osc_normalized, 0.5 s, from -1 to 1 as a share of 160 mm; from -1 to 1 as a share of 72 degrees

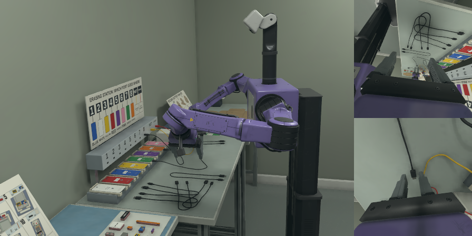R 387 -358 44, 0 -10 -99, 100 9 -1, 32. L 398 330 241, -12 -56 -82, 98 -21 0, 84. Base. Camera 316 1574 691, 9 -97 -24, -100 -8 -5

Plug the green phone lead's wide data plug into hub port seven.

[0.002, 0.000, -0.117, 0.000, 0.000, 0.000, 0.32, 0.000, 0.000, 0.000, 0.000, 0.000, 0.000, -0.79, 0.000, 0.000, 0.000]
